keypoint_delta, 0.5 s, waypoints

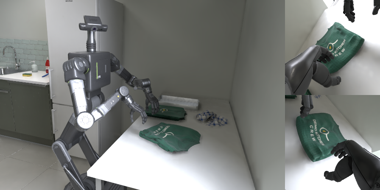R -8 523 1265, 1 100 0, 100 -1 -7, 57, tips 15 11 124, 21 83 126, 4 83 126, -13 84 122, -27 85 110. L 80 523 1458, 0 100 -1, -56 1 83, 58, tips 15 -10 124, 21 -83 126, 4 -83 125, -13 -84 122, -27 -85 109. Base. Camera 1450, 1 26 96, 100 -4 0

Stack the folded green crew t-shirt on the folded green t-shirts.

R584515416517503478501497533t500500500i500500499m501500499r500500500l500500500 L474518435475503466541498533t500500500i500500499m501500500r500500500l500500500 B500500500
